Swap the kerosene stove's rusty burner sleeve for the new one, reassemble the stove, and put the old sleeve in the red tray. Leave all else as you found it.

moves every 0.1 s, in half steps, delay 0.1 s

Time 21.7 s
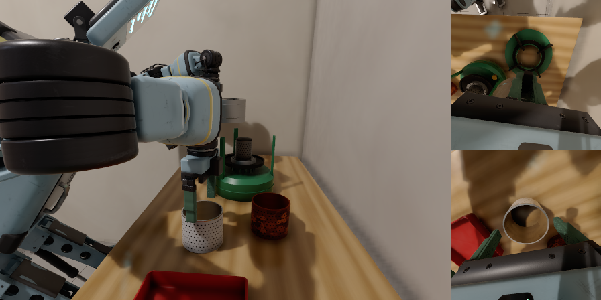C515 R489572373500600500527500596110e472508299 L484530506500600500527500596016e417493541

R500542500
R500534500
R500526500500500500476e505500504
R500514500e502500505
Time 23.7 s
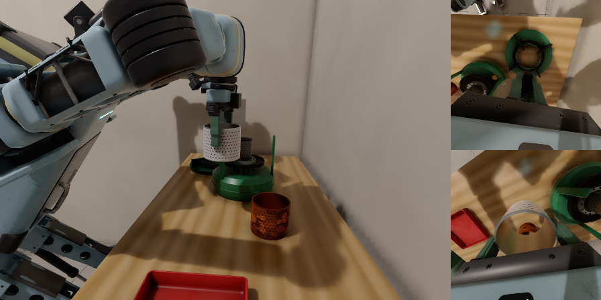C515 R500533403499600500527500596094e482488326 L484530506500600500527500596016e417492541

R531462584
R532480591
R534492596
R534500596499500497500
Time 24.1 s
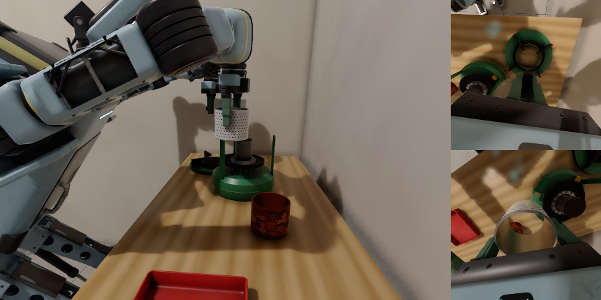C515 R506526422499600500527500596094e484483346 L484530506500600500527500596016e417493541

R534502596
R535502594
R533502589
R525502568
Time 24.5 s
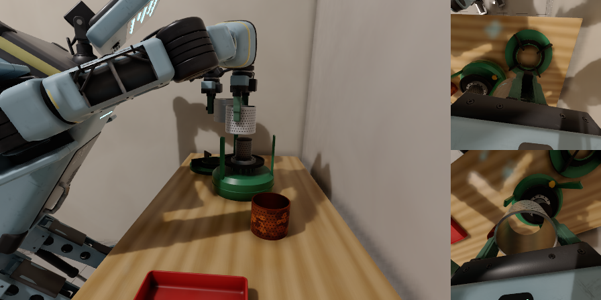C515 R514526443499600499526501596094e484485371 L484530506500600500527500596016e417493541

R518500548
R512500523
hold
hold
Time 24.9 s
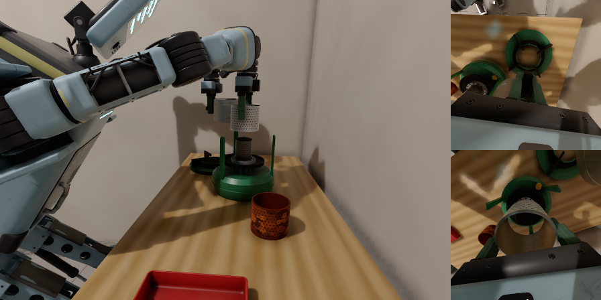C515 R517526451500600500526500596094e479488386 L484530506500600500527500596016e417493541

hold
R500518500
R500540500
R500558500
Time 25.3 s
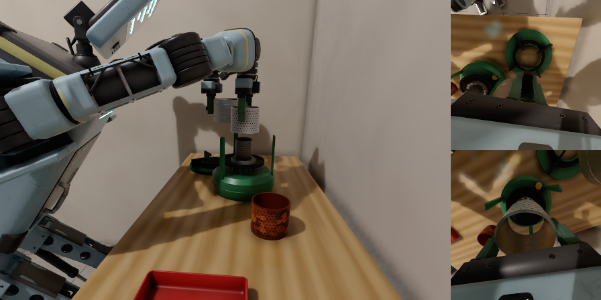C515 R517529451500600500526500596094e480488386 L484530506500600500527500596016e417493541

R500568500e515526485
R500572500e515528487
R498570499e514528489
R498558499e511524494
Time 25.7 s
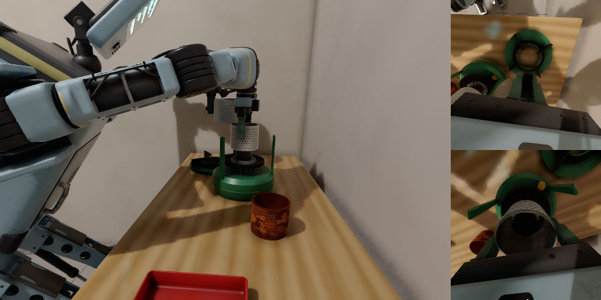C515 R517546451500600500527500596094e484496382 L484530506500600500527500596016e417493541

R500546500502500501500
R500538500
R500530500
R500516500
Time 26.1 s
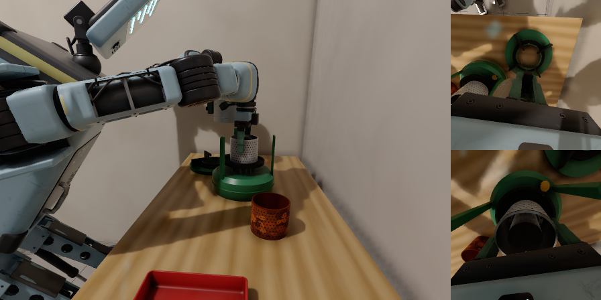C515 R517554451500600500527500596094e485499381 L484530506500600500527500596016e417493541

hold
hold
R498506499498500499516
hold
R500502500
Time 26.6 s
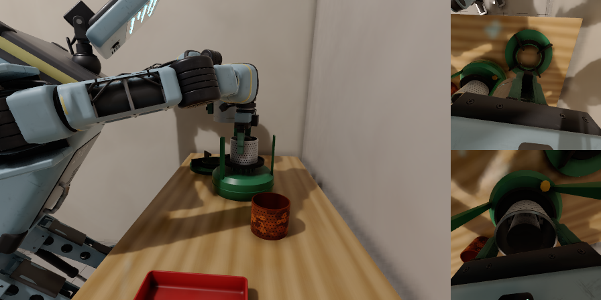C515 R517555451500600500527500596106e485500381 L484530506500600500527500596016e417493541

R501492498
R500474500
R500456500
R501434498
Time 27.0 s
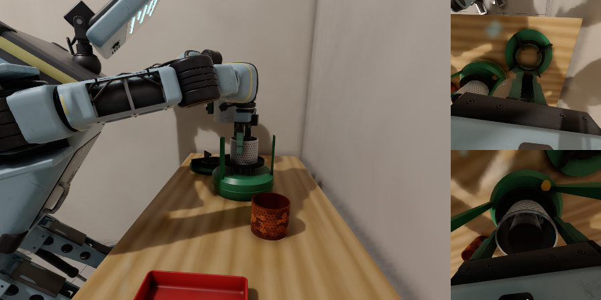C515 R517553451500600500527500596110e485499381 L484530506500600500527500596016e417493541

R503424493 L502498496
R506438472 L506496476
R509462449 L512496453
R519480423 L521496424
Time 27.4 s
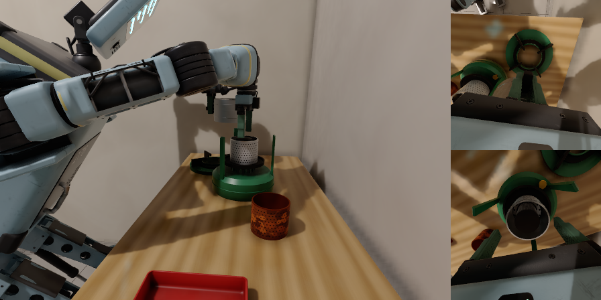C515 R518539449500600500527500596110e483492380 L485530504500600500526500596016e418492540

R522494407 L525496404
R522500401e513492407 L527498396e556482444
R521500400e507492407 L527498396e554482439
R520498402e502498411 L526496398e553486434
